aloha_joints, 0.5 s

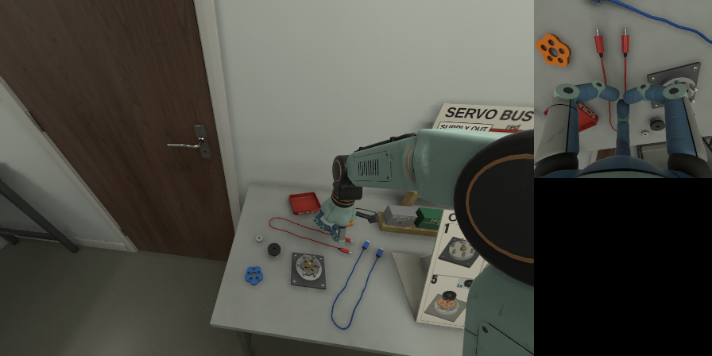R joints -9 19 102 -3 48 -123, 457 70 70, 1 -1 -100, -69 72 -1, 7, tips 0 -15 129, 8 5 127, -8 5 127. Torso joints 188. Base. Camera 60 221 625, 74 10 -66, 13 -99 0
[-0.152, 0.323, 1.788, -0.049, 0.842, -2.152, 0.05, 0.000, -0.015, 0.129, 0.008, 0.005, 0.127, -0.008, 0.005, 0.127, 0.188, 0.000, 0.000, 0.000]

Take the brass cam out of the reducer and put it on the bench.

[-0.335, 0.180, 2.056, -0.087, 0.728, -1.728, 0.16, 0.000, -0.019, 0.133, 0.017, 0.010, 0.132, -0.017, 0.009, 0.133, 0.188, 0.000, 0.000, 0.000]
